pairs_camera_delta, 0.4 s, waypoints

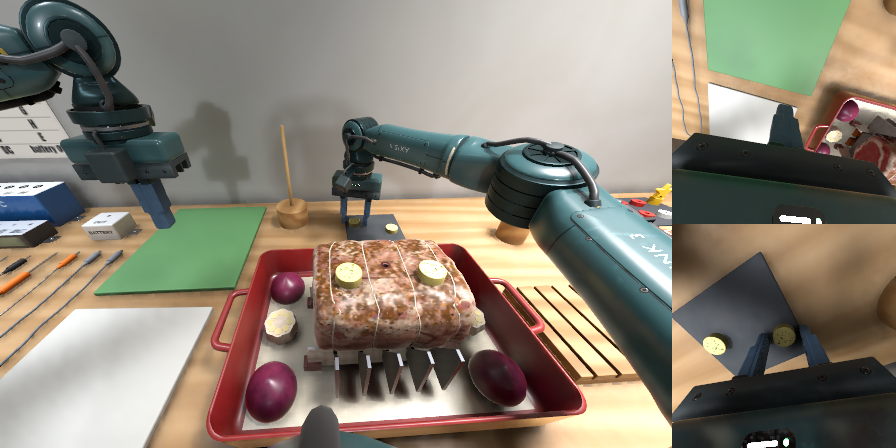R 48 -12 577, -1 83 56, -98 -13 17, 44. L -262 -8 341, -1 83 56, 100 -4 8, 0. Base. Head -3 34. Camera 339, 0 -83 -56

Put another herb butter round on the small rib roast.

R: position x=+0 y=+1 z=+1 grip=-17 | L: position x=+0 y=+0 z=+0 grip=+1 | base forward=+0 left=+0 turn_left=+0.0
